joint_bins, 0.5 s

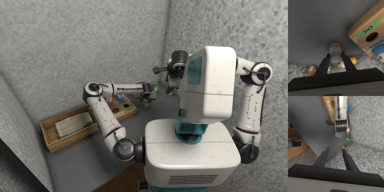R joints 148 7 -92 92 -63 92 -4, 381 30 1136, 50 -2 -87, 86 -3 50, 57. L joints 111 35 -113 108 71 -61 73, 566 125 856, 53 -7 -84, 13 99 0, 48. Torso joints 241. Base. Camera -302 205 1666, 75 -6 -66, -4 -100 4

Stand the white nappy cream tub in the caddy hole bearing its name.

128 128 128 128 128 128 128 113 135 127 126 128 135 128 125 88 128 128 128 128
